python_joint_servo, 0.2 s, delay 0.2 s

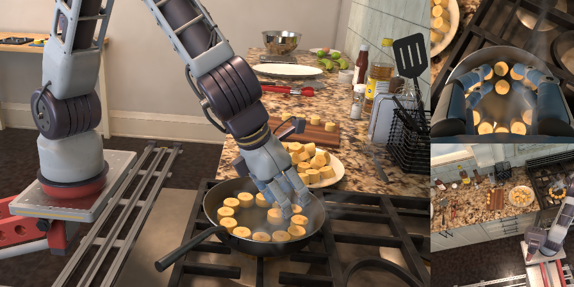R joints 35 22 110 42 42 -4, 807 -224 1017, 43 25 -87, 49 -87 0, 37, tips 18 -26 147, 18 27 146, -18 26 146, -18 -26 146. Torso joints 397. Base. Camera 742 -868 1398, -10 91 -40, 99 12 3
arm.servo_j([0.607, 0.380, 1.920, 0.728, 0.742, -0.077])
arm.gripper.move(0.037)
arm.move_thumb(0.018, -0.026, 0.147)
arm.move_index(0.018, 0.027, 0.146)
arm.move_middle(-0.018, 0.026, 0.146)
arm.move_ring(-0.018, -0.026, 0.146)
torso.move(0.397)
base.move(0.000, 0.000, 0.000)

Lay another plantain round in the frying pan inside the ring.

arm.servo_j([0.521, 0.280, 1.868, 0.632, 0.832, 0.103])
arm.gripper.move(0.039)
arm.move_thumb(0.018, -0.028, 0.147)
arm.move_middle(-0.018, 0.027, 0.146)
arm.move_ring(-0.018, -0.027, 0.146)
